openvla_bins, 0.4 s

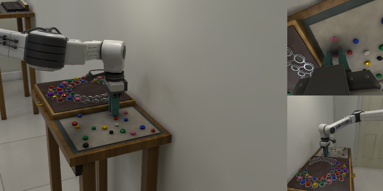R -109 54 1323, -4 92 40, 33 39 -86, 21. Base. Camera 600, 4 -92 -40

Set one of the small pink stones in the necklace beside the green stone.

127 128 128 128 128 128 0 128 128 128
